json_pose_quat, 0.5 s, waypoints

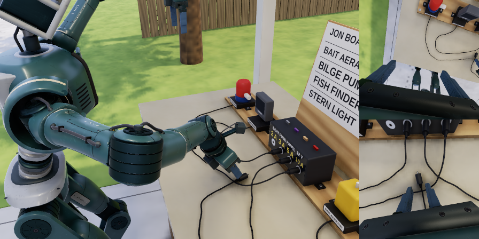R 506 -258 891, 48 11 -87, 22 -98 -1, 31. L 500 208 1212, 0 0 -100, 0 -100 0, 110. Base. Camera 186 -929 1496, 21 84 -50, 96 -28 -7
{"right": {"position": [0.506, -0.258, 0.891], "rotation": [0.032, -0.961, -0.105, -0.256], "gripper": 0.031}, "left": {"position": [0.500, 0.208, 1.212], "rotation": [0.000, 1.000, 0.001, 0.001], "gripper": 0.110}, "base": [0.000, 0.000, 0.000]}

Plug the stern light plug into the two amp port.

{"right": {"position": [0.534, -0.255, 0.854], "rotation": [0.035, -0.959, -0.115, -0.257]}, "left": {"position": [0.501, 0.208, 1.212]}}
